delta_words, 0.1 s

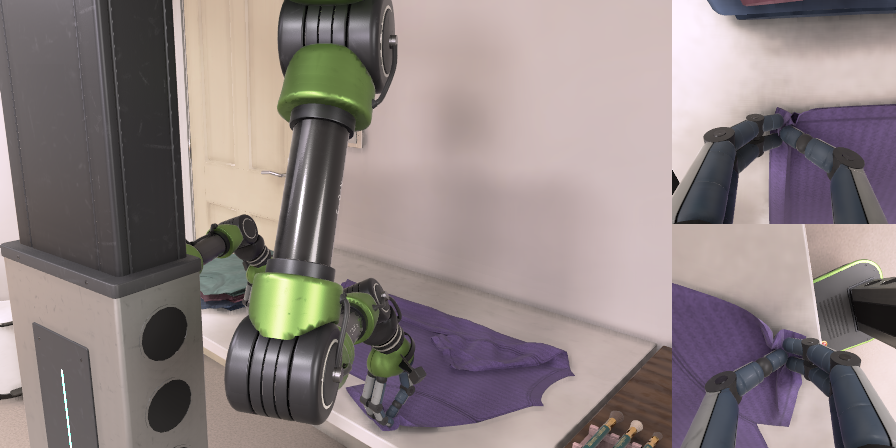R 99 576 890, -1 100 -1, -81 -1 -59, 0, tips 0 -5 140, 12 7 143, -12 9 143. L -173 575 1327, -1 100 -1, 80 1 60, 0, tips 0 5 139, 12 -9 142, -12 -8 142. Base. Camera 590, 0 25 97, 100 -1 0

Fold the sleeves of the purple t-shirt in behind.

R right 3 down 2 away 3 tipaway 0t500503499i500495498m500495498 L right 3 down 2 away 3t500489496i500510497m500510497
